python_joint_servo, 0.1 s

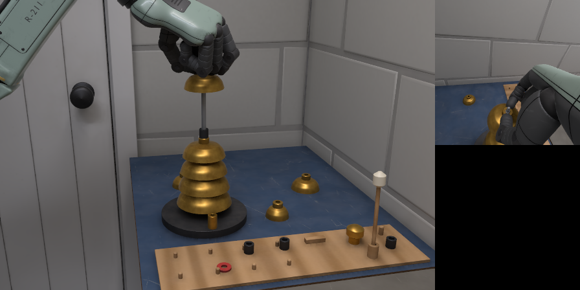R joints 5 9 131 -1 -96 38, 594 -6 264, 24 34 -91, 82 -57 0, 3, tips 23 40 129, 24 72 131, 8 54 76, -13 52 67. Torso joints 771. Base. Camera 410 -749 400, 26 91 -32, 96 -27 0
arm.servo_j([0.082, 0.149, 2.286, -0.015, -1.672, 0.669])
arm.gripper.move(0.003)
arm.move_thumb(0.023, 0.040, 0.129)
arm.move_index(0.024, 0.072, 0.131)
arm.move_middle(0.008, 0.054, 0.076)
arm.move_ring(-0.013, 0.052, 0.067)
torso.move(0.771)
base.move(0.000, 0.000, 0.000)

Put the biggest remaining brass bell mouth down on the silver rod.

arm.servo_j([0.081, 0.088, 2.241, -0.015, -1.566, 0.671])
arm.gripper.move(0.000)
arm.move_thumb(0.025, 0.051, 0.124)
arm.move_index(0.026, 0.061, 0.126)
